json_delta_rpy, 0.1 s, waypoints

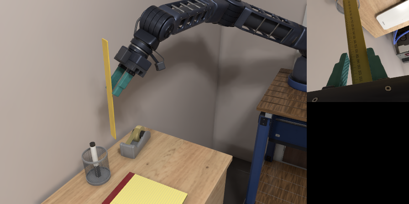R 586 914 1131, 30 61 -73, -91 40 -4, 33. Camera 98 1425 1451, 50 -73 -47, -84 -55 -4

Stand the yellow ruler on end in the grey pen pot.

{"arm": {"position": {"x": 37.9, "y": 27.4, "z": -1.5}, "rotation": {"roll": 1.2, "pitch": 2.4, "yaw": -1.7}, "grip": 0.00}}
